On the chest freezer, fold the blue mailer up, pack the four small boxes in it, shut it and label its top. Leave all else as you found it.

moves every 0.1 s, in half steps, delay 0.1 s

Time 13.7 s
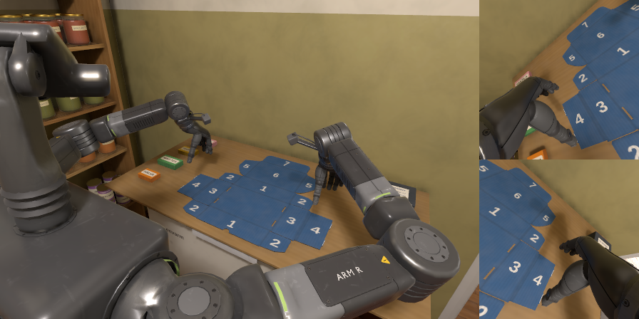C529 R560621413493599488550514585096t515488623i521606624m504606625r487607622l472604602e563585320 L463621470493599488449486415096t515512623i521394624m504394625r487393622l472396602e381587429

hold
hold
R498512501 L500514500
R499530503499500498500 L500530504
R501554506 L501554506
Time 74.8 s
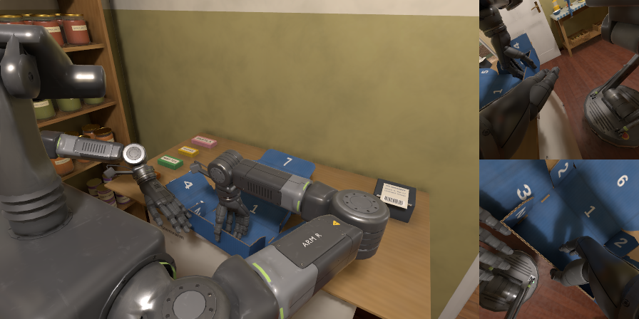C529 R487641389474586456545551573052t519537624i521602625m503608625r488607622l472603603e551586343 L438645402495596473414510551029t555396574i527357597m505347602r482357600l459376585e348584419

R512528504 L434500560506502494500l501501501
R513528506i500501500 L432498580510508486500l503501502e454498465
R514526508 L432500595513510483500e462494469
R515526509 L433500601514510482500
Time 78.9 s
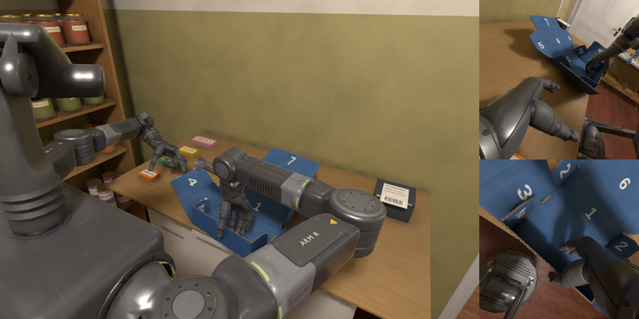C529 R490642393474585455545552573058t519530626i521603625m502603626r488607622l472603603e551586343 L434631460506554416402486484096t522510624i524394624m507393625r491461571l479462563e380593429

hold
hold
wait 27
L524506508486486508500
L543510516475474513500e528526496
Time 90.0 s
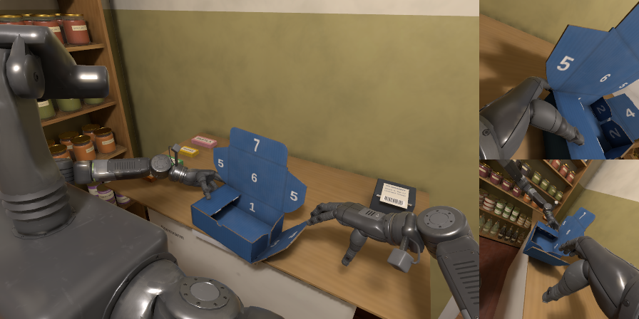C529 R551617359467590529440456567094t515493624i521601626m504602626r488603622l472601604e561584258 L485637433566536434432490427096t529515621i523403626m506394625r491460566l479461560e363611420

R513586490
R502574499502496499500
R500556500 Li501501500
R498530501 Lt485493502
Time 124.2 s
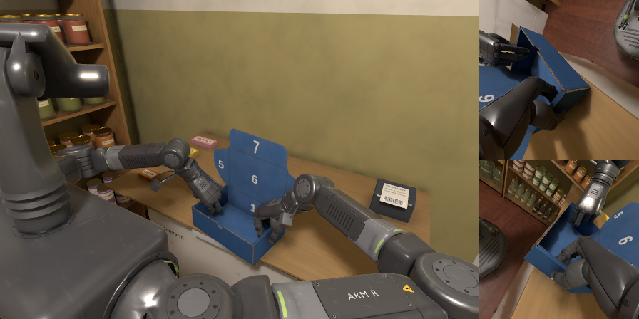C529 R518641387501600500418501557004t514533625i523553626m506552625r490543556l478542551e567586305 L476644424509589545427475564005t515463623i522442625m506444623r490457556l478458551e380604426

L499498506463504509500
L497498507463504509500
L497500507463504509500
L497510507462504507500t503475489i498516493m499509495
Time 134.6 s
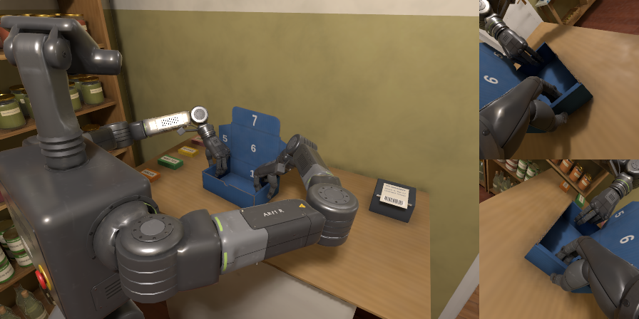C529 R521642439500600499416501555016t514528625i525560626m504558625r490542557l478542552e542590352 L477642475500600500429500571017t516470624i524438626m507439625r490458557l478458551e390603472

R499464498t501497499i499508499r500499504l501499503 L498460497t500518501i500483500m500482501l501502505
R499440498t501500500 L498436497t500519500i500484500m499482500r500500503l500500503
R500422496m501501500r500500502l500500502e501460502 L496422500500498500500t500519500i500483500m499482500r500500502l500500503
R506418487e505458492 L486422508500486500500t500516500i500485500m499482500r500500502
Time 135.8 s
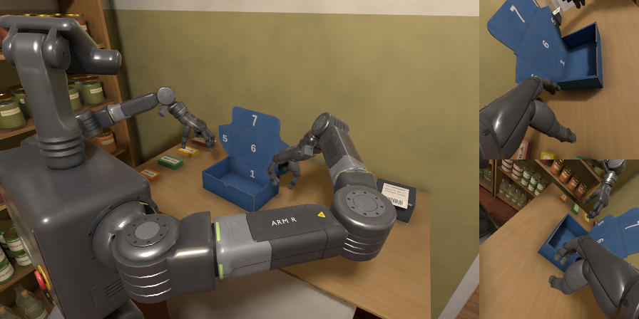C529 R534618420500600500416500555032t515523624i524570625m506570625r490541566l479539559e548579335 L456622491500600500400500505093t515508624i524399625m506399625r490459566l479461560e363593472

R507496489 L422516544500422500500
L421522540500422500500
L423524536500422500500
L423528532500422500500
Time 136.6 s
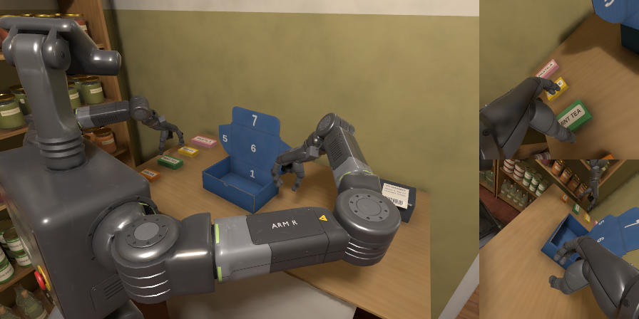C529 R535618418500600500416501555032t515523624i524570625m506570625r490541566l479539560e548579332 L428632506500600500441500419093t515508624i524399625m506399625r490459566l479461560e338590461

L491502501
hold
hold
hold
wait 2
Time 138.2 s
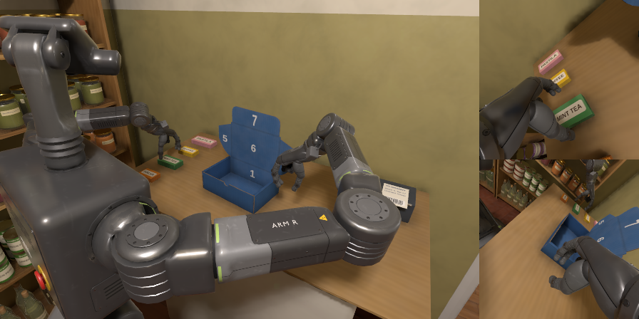C529 R535618418500600499416500555032t515523624i524570625m506570625r490541566l479539560e548579332 L425639506500600500448500414084t516503624i524404626m506404625r490459566l479461560e337589460

L498546497t499495500i500504500m500505500
L498540497t500495500i500504500m500505500
L501524497t500496500i500504500m500505500
Lt500496500i500504500m500505500
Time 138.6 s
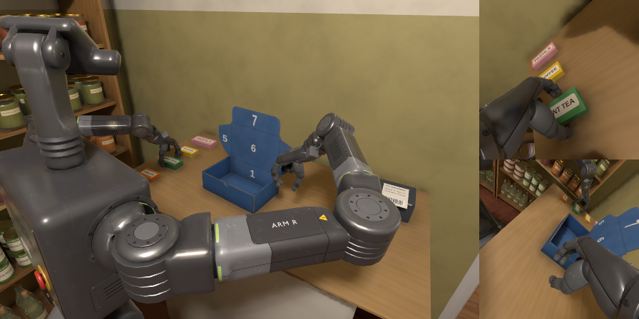C529 R535618418500600499416501555032t515523624i524570625m506570625r490541566l479539560e548579332 L425648506500600500448500414074t515498624i524408626m506409625r490459566l479461560e337591460

Lt500496500i500504500m500505500
Lt500496500i500504500m500505500
Lt500496500i500504500m500505500
L499498498t500496500i500504500m500505500
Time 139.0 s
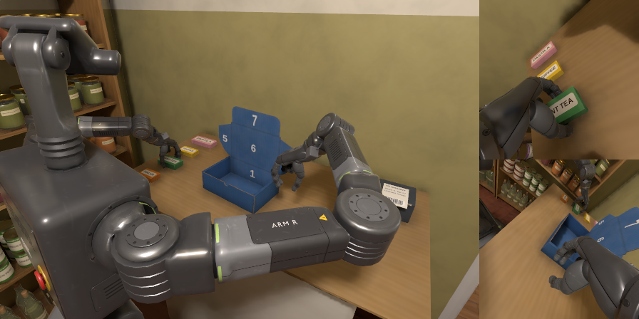C529 R535618418500600500416501555032t515523624i524570625m506570625r490541566l479539560e548579332 L425648506500600500448500414064t515493624i524413626m506416625r490459566l479461560e337592460

Lt500496500i500504500m500505500
Lt500496500i500505500m500505500
Lt500496500i500505500m500505500
Lt500501500i500505500m501500500
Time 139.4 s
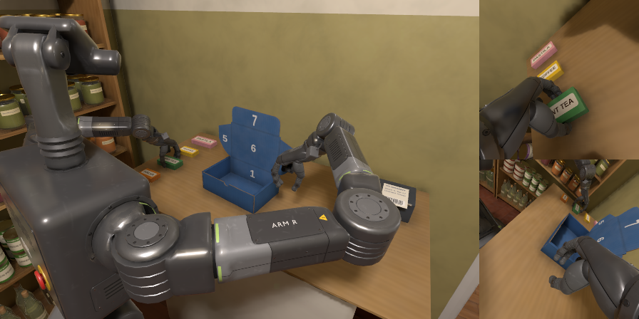C529 R535618418500600499416500555032t515523624i524570625m506570625r490541566l479539560e548579332 L425649506500600500448500414054t515489624i524419626m506421625r490459566l479461560e337592460

Lt500501500i500505500m500499500
Li500505500
Lt500495500i500501500m500502500
Lt501489499i500502499m500505499r500500498l500500498
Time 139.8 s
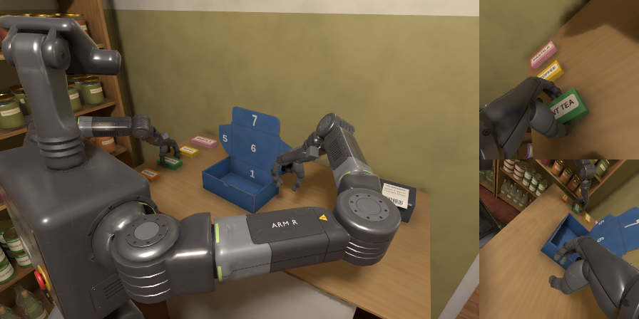C529 R535618418500600499416500555032t515523624i524570625m506570625r490541566l479539560e548579332 L425649506500600500448500414054t515491624i524423626m506421625r490459566l479461560e337592460

Lt501483498i499504499m500508498r500500497
Li499507499l501500497
Lt501485498i499509499m500509498r500500497l501499497
L501488497r500500497
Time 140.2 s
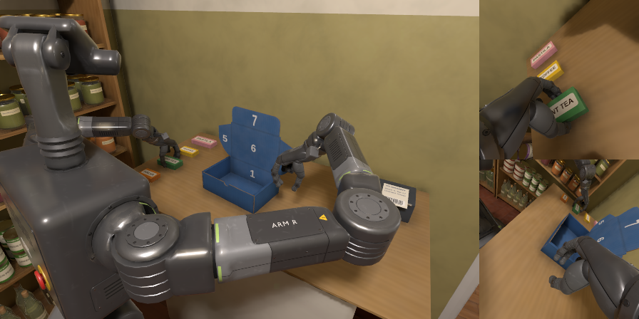C529 R535618418500600499416501555032t515523624i524570625m506570625r490541566l479539560e548579332 L425649506500600500448500414050t515487624i524422625m506422625r490459563l479461557e337592460

L501472497l500500498
L501452497r500500497l500500498
L501434497
L506426494500506500500m499507499r500499497l500499498
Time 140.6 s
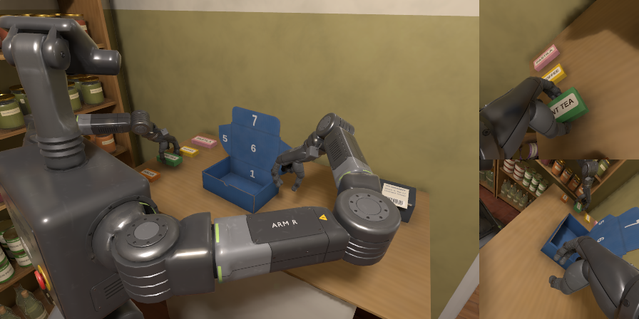C529 R535618418500600499416501555032t515523624i524570625m506570625r490541566l479539560e548579332 L425643506500600500448500414049t515487624i524423625m507423625r490459560l479460554e337591460

L514428492500516500500
L527440486500530500500
L540452482500546500500r500499498l500499498
L553462476500560500500
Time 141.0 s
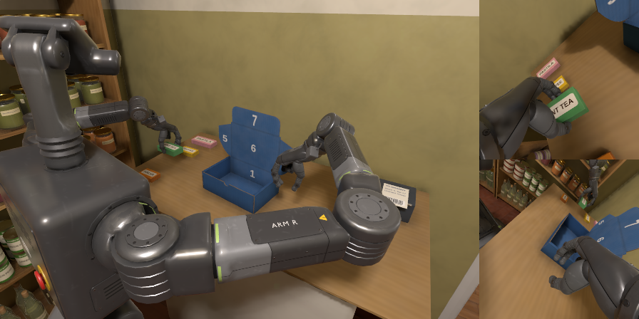C529 R535618418500600500416501555032t515523624i524570625m506570625r490541566l479539560e548579332 L429630505500600500437500422049t515487624i524423625m506423625r490459557l478459553e338589461

L563470472500570500500
L570474468500574500500
L571476467500576500500e556506529
L574478463502574499500
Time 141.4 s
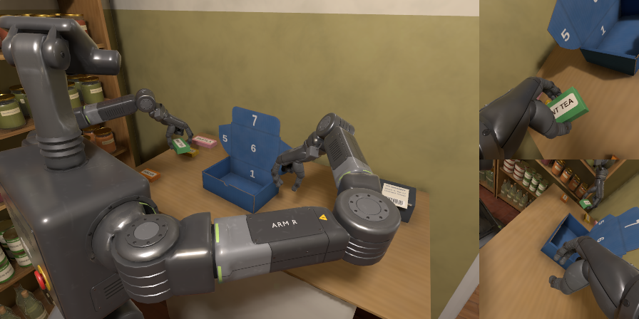C529 R535618418500600499416501555032t515523624i524570625m506570625r490541566l479539560e548579332 L441625499500600499409500459049t515487624i524423625m506423625r490458556l478458551e345590465

L575480458502568499500
L581488449500560500500
L589492439500552500500t500485498r499499500
L597496432500544500500
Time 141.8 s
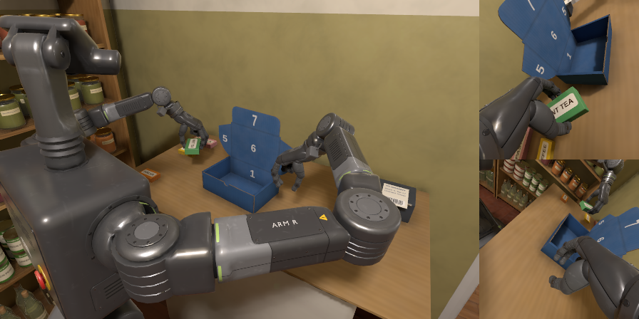C529 R535618418500600499416501555032t515523624i524570625m506570625r490541566l479539560e548579332 L457622491500600500400500502049t515487624i524423625m506423625r490458556l478458551e359592471

L600498426502538499500e598506517
L602500422502536499500e602504512
L602500422502534499500e605504505
L604502421500534500500e614504497
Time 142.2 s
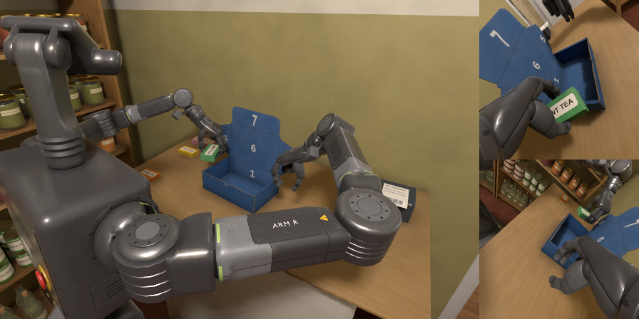C529 R535618418500600499416501555032t515523624i524570625m506570625r490541566l479539560e548579332 L476622477500600500404500529049t515487624i524423625m506423625r489457556l478458551e378594474

L605500423499534498500e614502490
L602500422499534498500
R499500498 L600502423500534500500
L591498431502532499500
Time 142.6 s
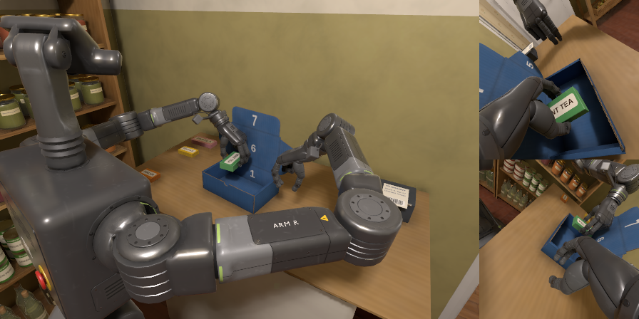C529 R535618418500600499416500555032t515523624i524570625m506570625r490541566l479539560e548579332 L497623462500600500413500550049t515487624i524423625m506423625r489457556l478458551e400594472

L573498443502526499500
L545498462499516498500
L518498484
L502498496
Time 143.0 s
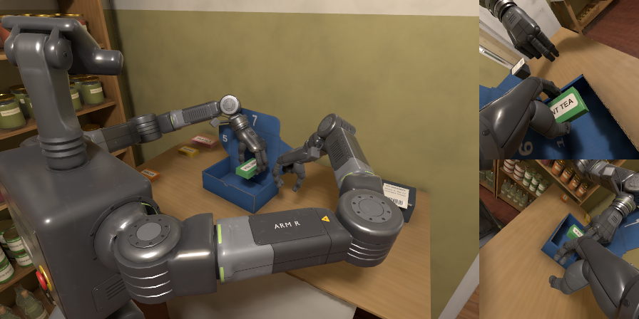C529 R536618418500600500416500555032t515523624i524570625m506570625r490541566l479539560e548579332 L510623452500600500422500563049t515487624i524423625m506423625r489457556l478458551e418594467

hold
L496498500502500499500
hold
hold
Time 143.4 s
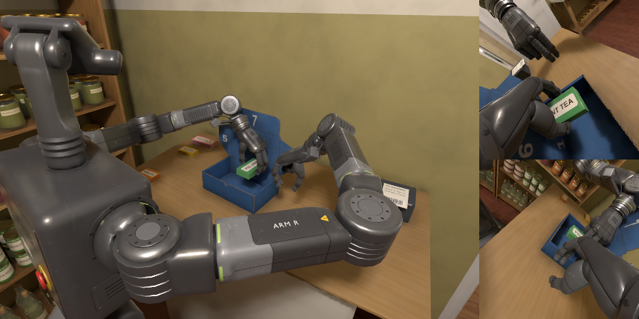C529 R535618418500600500416500555032t515523624i524570625m506570625r490541566l479539560e548579332 L510623452500600500422500563049t515487624i524423625m506423625r489457556l478458551e419594466

hold
L497498499
L496498500
hold
L496498500t500485499m500508498
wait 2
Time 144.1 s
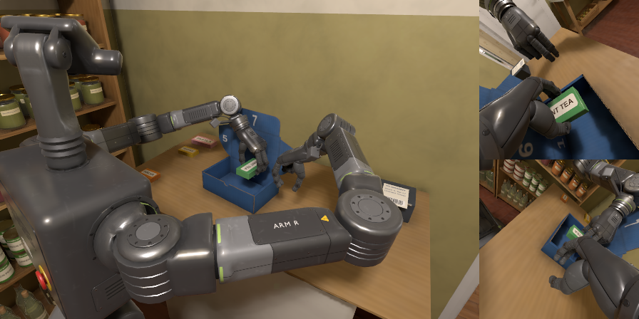C529 R535618418500600500416500555032t515523624i524570625m506570625r490541566l479539560e548579332 L510623452500600500422500563049t515487624i524423625m506423625r489457556l478458551e418594466

L496528498
L492556495500502500500
L492576495e491536496
L495574496e491532496
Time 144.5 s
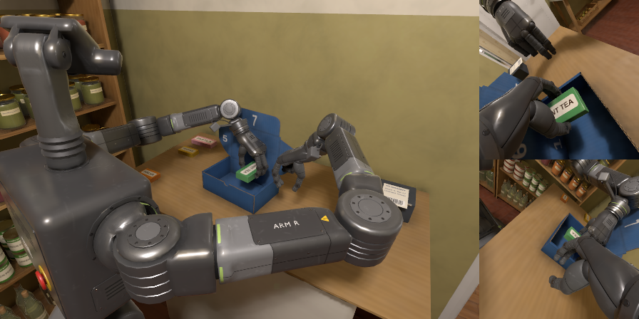C529 R535618418500600500416500555032t515523624i524570625m506570625r490541566l479539560e548579332 L510629452500600500423500563049t514488624i524423625m506423625r489457556l478458551e418597466

L496572498
L496570498
L499550498
L499532498
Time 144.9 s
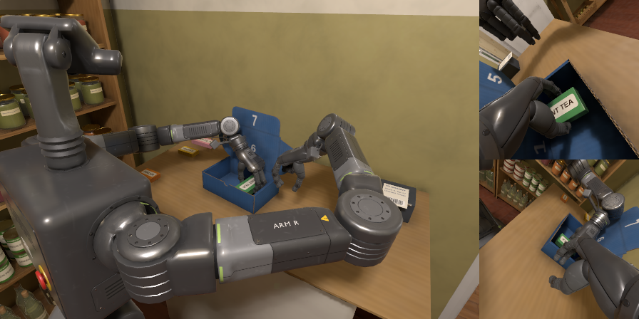C529 R535618418500600500416500555032t515523624i524570625m506570625r490541566l479539560e548579332 L509643452500600500423500564049t514488624i524423625m506423625r489457556l478458551e416604465

L497514499
hold
hold
hold
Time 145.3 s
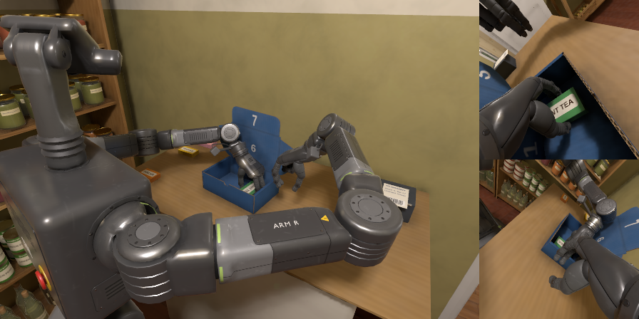C529 R535618418500600500416500555032t515523624i524570625m506570625r490541566l479539560e548579332 L509648452500600500423500564049t514488624i524423625m506423625r489457556l478458551e416606465

L498500501t501492499i500504499m500504499
Lt501500500i500501500m500501500
L497500499t500501500i500499500m500499500
Lt500501500i500498500m500498500
L497498499t500502500i500498500m500498500
L497492499t500502500i500497500m500497500
L497462499t500507500i500491500m500491500r500501502l500501503
L497430499t500511500i500486500m500486500r500502506
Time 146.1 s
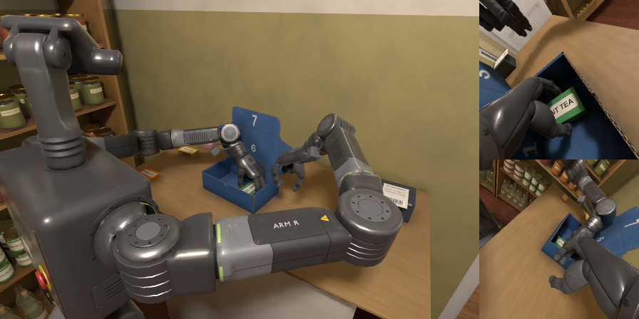C529 R535618418500600500416500555032t515523624i524570625m506570625r490541566l479539560e548579332 L509648452500600500423500564056t515491624i524420625m506420625r489457556l478458551e416606465

L497406499t500515500i500486500m500483500r500501505l501502506
L497402499t500510500i500489500m500487500
L493406504500498500500i500493500m500493500r500500502l500500503e504450510
L481416512500492500500r500500502l500500502e488454515
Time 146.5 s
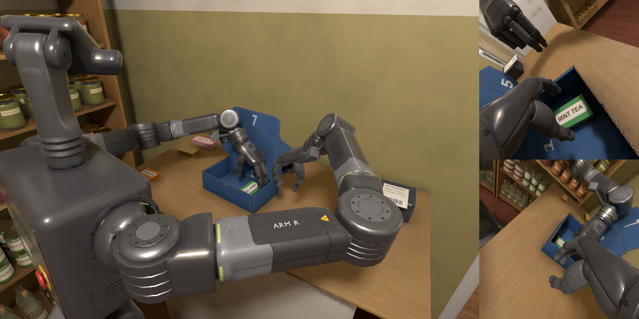C529 R535618418500600500416500555032t515523624i524570625m506570625r490541566l479539560e548579332 L509633452500600500423500564087t514506625i524404625m506403626r490459561l478461556e417599466

L450444533500480500500e448472526
L421470554501468497500r500500502
L401490571501460497500r500500502l501500501
L392498577501456497500l501500501
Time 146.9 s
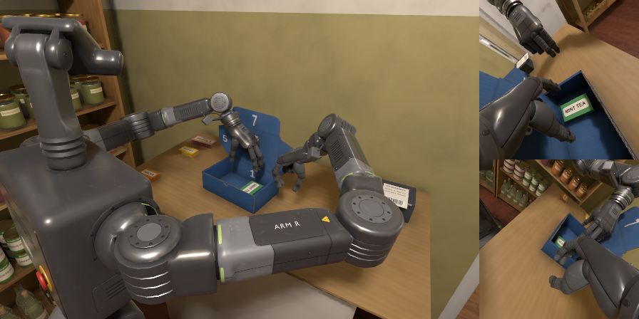C529 R536618418500600500416500555032t515523624i524570625m506570625r490541566l479539560e548579332 L501621457501600501416500554091t514506624i524400625m506400626r490459564l478461558e407593471

L391500578501454497500
L392500577501454497500r500501501e374498506
L392500577501454497500e377494496
L392500577501454497500e382490489
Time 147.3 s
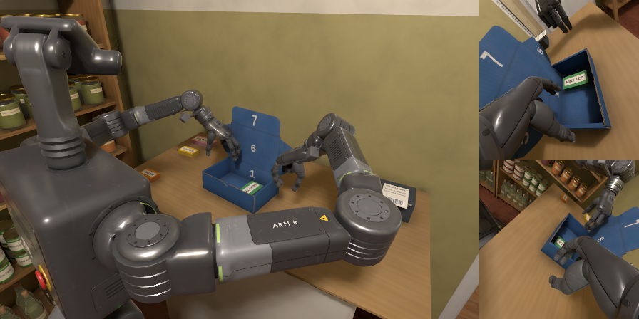C529 R535618418500600500416500555032t515523624i524570625m506570625r490541566l479539560e548579332 L481621473503600502404502526091t514506624i524400625m506400626r490459565l479461559e383594474

L396502579502454496500
L403504582501454497500
L421504589501454497500
L441508598501452497500
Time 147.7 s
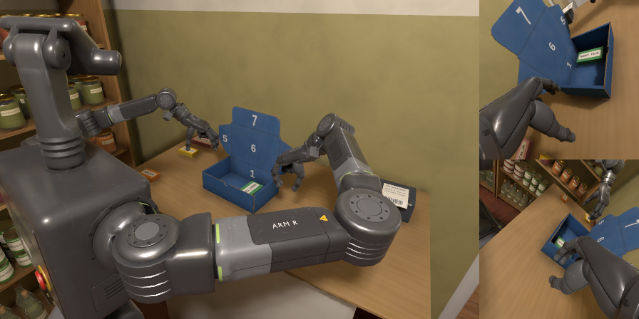C529 R535618418500600500416500555032t515523624i524570625m506570625r490541566l479539560e548579332 L461622489505600504400505495091t514506624i524401625m506400626r490460566l479461559e361593471

L469512609503452498500
L489516618503450498500
L502518624503450498500
L507518628502450496500e556500517
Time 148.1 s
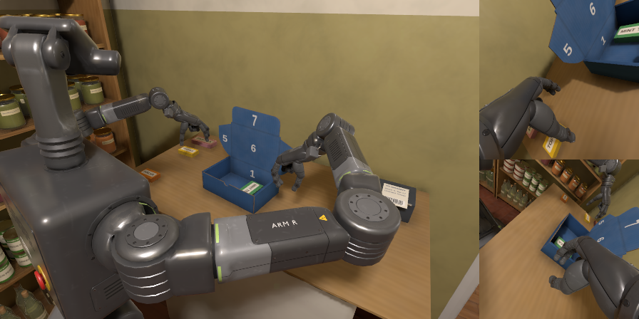C529 R535618418500600500416501555032t515523624i524570625m506570625r490541566l479539560e548579332 L453624510505600506407507463091t514506624i524401625m506400626r490460566l479461559e357593470

L511518627502450496500
L511516627503448498500
L511518627503448498500
L512516625505450497500
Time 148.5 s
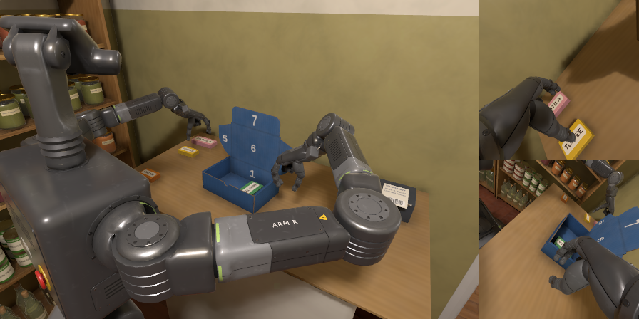C529 R535618418500600500416501555032t515523624i524570625m506570625r490541566l479539560e548579332 L454628536505600508425509434091t514506624i524401625m506400626r490460566l479461559e369593473

L510514602505458497500
L508508573503470498500
L504502540503482501500
hold
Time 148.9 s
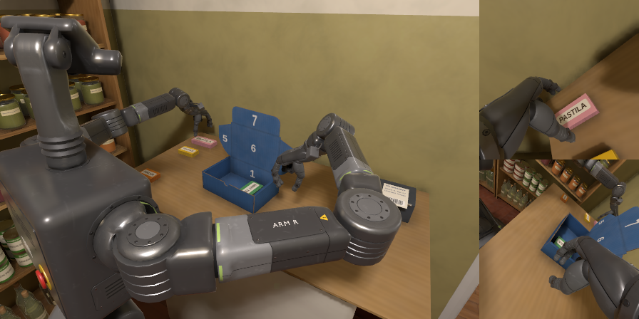C529 R535618418500600499416501555032t515523624i524570625m506570625r490541566l479539560e548579332 L456632557504599510447511416091t514506624i524401625m506400626r490460566l479461559e387593474

hold
hold
hold
hold
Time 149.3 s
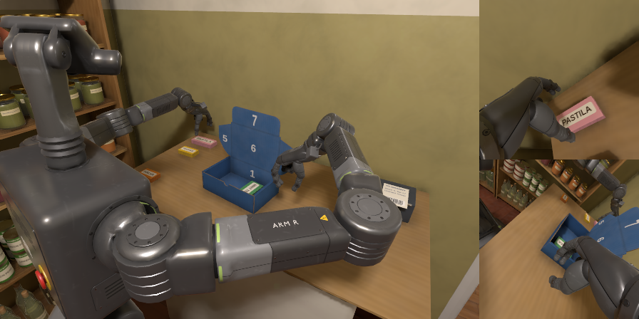C529 R535618418500600500416500555032t515523624i524570625m506570625r490541566l479539560e548579332 L456632559503599511450511414091t514506624i524401625m506400626r490460566l479461559e390592474

L502498496
L505496497
hold
hold
hold
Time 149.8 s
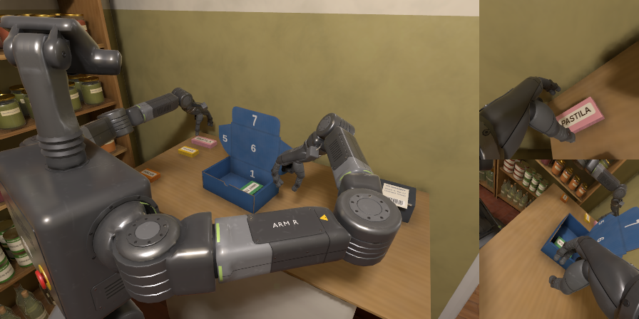C529 R535618418500600500416500555032t515523624i524570625m506570625r490541566l479539560e548579332 L457632559503599511450511414091t514506624i524401625m506400626r490460566l479461559e390592474

L500524496499500498500t501499500i500502500m500501500
L500548493497500499500t501496500i500505500m500504500
L497562492496500500500i500505500
L499554494t500496500i500505500m500504500
